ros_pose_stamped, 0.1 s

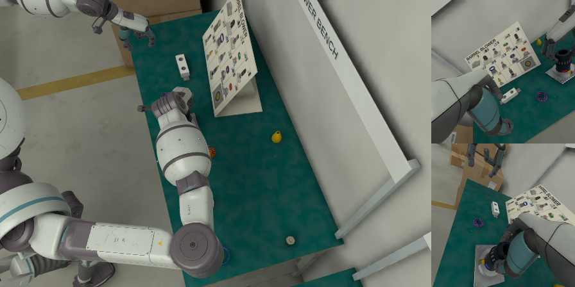R 693 -84 116, 2 -1 -100, 80 60 1, 42, tips 21 24 153, 30 86 154, 5 86 154. L 729 216 197, 0 0 -100, -89 46 0, 38, tips 21 -18 153, 21 -98 155, 9 -54 93. Base. Camera 331 -761 1340, 28 37 -89, 78 -63 -2
right_pose: {position: {x: 0.6930, y: -0.0844, z: 0.1165}, orientation: {x: 0.450, y: 0.893, z: -0.001, w: 0.011}}
right_gripper: {position: 0.0419}
right_thumb: {thumb_x: 0.0214, thumb_y: 0.0238, thumb_z: 0.1529}
right_index: {index_x: 0.0299, index_y: 0.0859, index_z: 0.1543}
right_middle: {middle_x: 0.0052, middle_y: 0.0863, middle_z: 0.1535}
left_pose: {position: {x: 0.7295, y: 0.2157, z: 0.1968}, orientation: {x: 0.521, y: -0.853, z: -0.002, w: 0.001}}
left_gripper: {position: 0.0380}
left_thumb: {thumb_x: 0.0213, thumb_y: -0.0177, thumb_z: 0.1530}
left_index: {index_x: 0.0212, index_y: -0.0980, index_z: 0.1549}
left_middle: {middle_x: 0.0086, middle_y: -0.0542, middle_z: 0.0925}
base: {forward: 0.0000, left: 0.0000, turn_left: 0.000}

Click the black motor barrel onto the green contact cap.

right_pose: {position: {x: 0.6923, y: -0.0845, z: 0.1004}, orientation: {x: 0.448, y: 0.894, z: -0.006, w: 0.007}}
right_gripper: {position: 0.0271}
right_thumb: {thumb_x: 0.0248, thumb_y: 0.0600, thumb_z: 0.1429}
right_index: {index_x: 0.0293, index_y: 0.0628, index_z: 0.1477}
right_middle: {middle_x: 0.0061, middle_y: 0.0749, middle_z: 0.1502}
left_pose: {position: {x: 0.7317, y: 0.2158, z: 0.1950}, orientation: {x: 0.521, y: -0.853, z: -0.002, w: 0.002}}
left_gripper: {position: 0.0383}
left_thumb: {thumb_x: 0.0216, thumb_y: -0.0170, thumb_z: 0.1531}
left_index: {index_x: 0.0212, index_y: -0.0982, index_z: 0.1549}
left_middle: {middle_x: 0.0086, middle_y: -0.0542, middle_z: 0.0927}
